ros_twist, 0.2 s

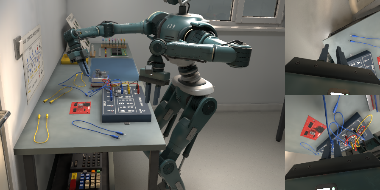R 517 -111 149, -28 38 -88, -80 -60 -1, 10. L 385 434 185, 12 9 -99, 57 -82 -1, 26. Base. Camera 845 1412 628, -37 -86 -36, -92 38 4

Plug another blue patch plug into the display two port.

right_twist: {linear: {x: -0.125, y: 0.161, z: 0.084}, angular: {x: -0.77, y: -0.73, z: 0.97}}
right_gripper: {position: 0.000}
left_twist: {linear: {x: 0.000, y: 0.000, z: 0.000}, angular: {x: 0.00, y: 0.00, z: 0.00}}
left_gripper: {position: 0.026}
cmd_vel: {linear: {x: 0.000, y: 0.000}, angular: {z: 0.00}}
